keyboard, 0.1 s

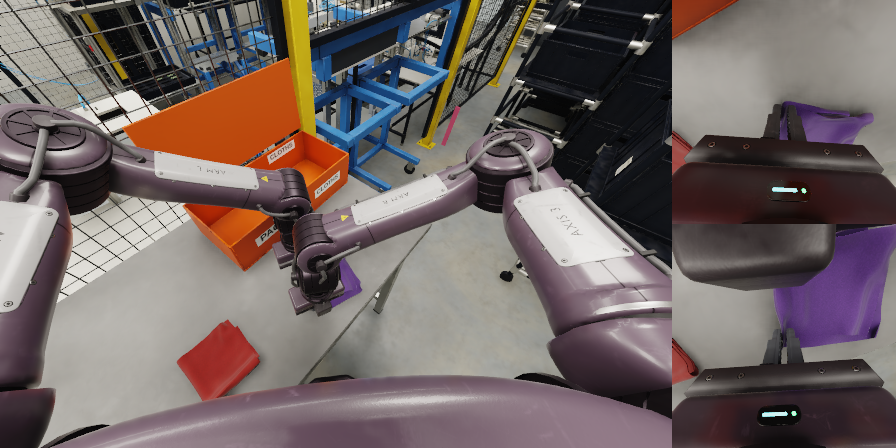R -48 610 214, -8 99 8, 90 4 43, 7. L -90 611 307, 0 100 -9, 91 4 42, 9. Base. Head -6 53. Camera 627, 0 80 60, 100 0 0

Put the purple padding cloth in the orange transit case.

R> d1 x2 L> d1 x4
